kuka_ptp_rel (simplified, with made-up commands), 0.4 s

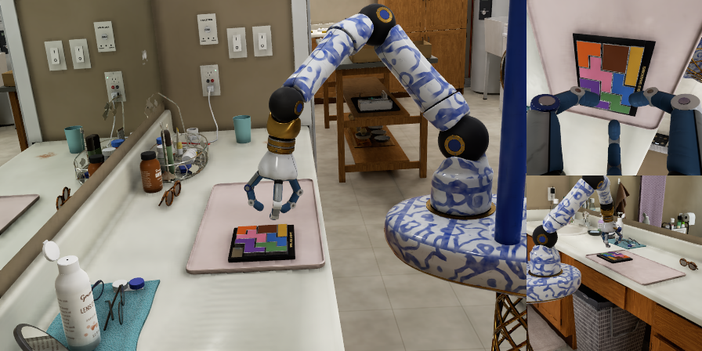R joints 11 36 68 110 -47 53 -104, 420 294 84, 16 10 -98, -99 -1 -16, 45, tips 0 -31 133, 27 15 133, -26 15 133. Torso joints 488. Base. Camera -143 1350 591, 45 -83 -33, -89 -46 -7

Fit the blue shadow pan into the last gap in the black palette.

PTP_REL {A1 15.30, A2 -12.57, A3 9.95, A4 11.74, A5 -0.69, A6 -17.70, A7 3.33}
GRIP(58.0)
SET_thumb({thumb_x 0.0, thumb_y -6.3, thumb_z 6.1})
SET_index({index_x 4.7, index_y 2.7, index_z 6.1})
SET_middle({middle_x -4.9, middle_y 2.8, middle_z 6.0})
